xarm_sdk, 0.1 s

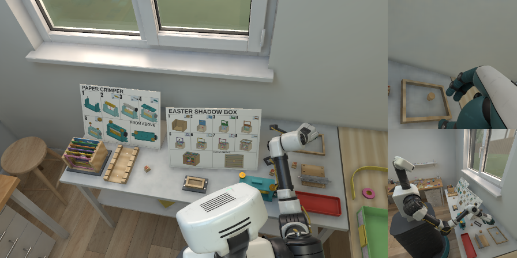R 580 -432 152, 19 -21 -96, 64 -71 28, 38, tips 15 20 125, 24 73 125, 6 73 125, -10 40 66, -21 39 60. Base. Camera -143 41 1202, 63 0 -78, -9 -99 -7
arm.set_servo_cartesian([580.0, -432.5, 151.6, 163.5, 0.3, 42.1])
arm.set_gripper_position(335)
arm.move_thumb(14.8, 20.2, 124.7)
arm.move_index(23.9, 73.2, 125.2)
arm.move_middle(5.9, 73.0, 124.9)
arm.move_ring(-10.2, 40.1, 66.2)
arm.move_little(-21.2, 38.8, 60.0)
base.move(0.0, 0.0, 0.0)

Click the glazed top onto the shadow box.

arm.set_servo_cartesian([609.2, -464.9, 127.5, 163.1, 0.1, 41.9])
arm.set_gripper_position(334)
arm.move_thumb(15.0, 19.8, 124.6)
arm.move_index(23.8, 73.0, 125.1)
arm.move_ring(-10.3, 40.2, 66.1)
arm.move_little(-20.8, 38.7, 60.0)
base.move(-0.1, -0.1, 0.0)
